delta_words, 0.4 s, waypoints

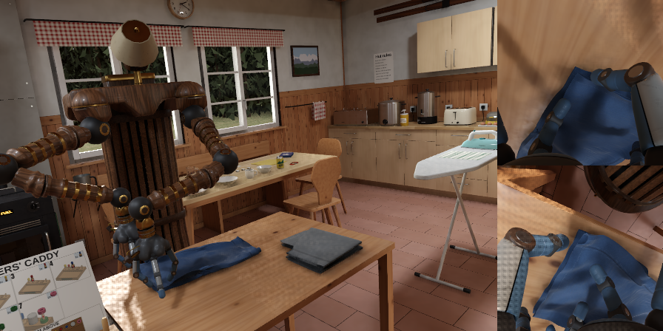R -529 638 1395, 8 100 3, 94 -8 33, 50, tips 0 -35 179, 146 0 158, 0 35 179, -146 0 157. L -392 638 1218, 9 100 3, -94 9 -32, 49, tips 0 34 179, 146 0 157, 0 -34 179, -146 0 157. Base. Camera 1481, -2 20 98, 100 10 0

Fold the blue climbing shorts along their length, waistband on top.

R right 4 down 23 away 3 tipaway 0 close 1i500500500m500500500r500500500 L right 1 down 23 away 5 tipaway 0 open 1t500500500i500500500m500499500r501500500 B500500500
